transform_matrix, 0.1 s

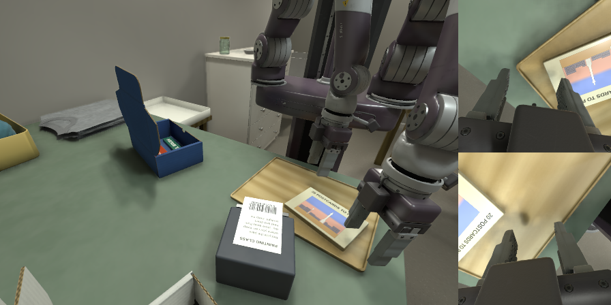R 284 65 54, 8 -6 -100, -82 -57 -3, 52. L 483 187 55, 8 -9 -99, -83 -56 -1, 65. Base. Camera 824 103 379, -74 -43 -52, -52 86 2
right matrix: 0.562 -0.824 0.076 0.284 -0.822 -0.566 -0.063 0.065 0.094 -0.027 -0.995 0.054; gripper: 0.052
left matrix: 0.554 -0.829 0.077 0.483 -0.824 -0.559 -0.095 0.187 0.122 -0.011 -0.993 0.055; gripper: 0.065
base: 0.000 0.000 0.000

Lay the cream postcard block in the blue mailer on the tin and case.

right matrix: 0.682 -0.725 0.097 0.305 -0.723 -0.688 -0.060 0.048 0.111 -0.030 -0.993 0.054
left matrix: 0.676 -0.730 0.097 0.476 -0.725 -0.683 -0.087 0.197 0.130 -0.011 -0.991 0.055; gripper: 0.060
